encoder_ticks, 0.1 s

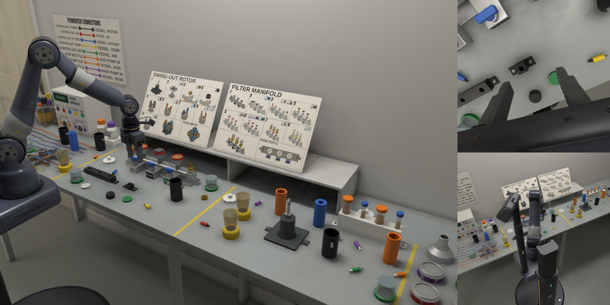R joints 35 34 92 0 54 -22, 417 -249 155, 0 0 -100, -23 -97 0, 62. Torso joints 576. Base. Camera -587 -1347 853, 76 49 -43, 54 -84 -1
2446,2436,3091,2051,2662,1799,62,576,0,0,2048

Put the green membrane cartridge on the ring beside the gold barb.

2500,2415,3179,2051,2596,1790,62,576,0,0,2048
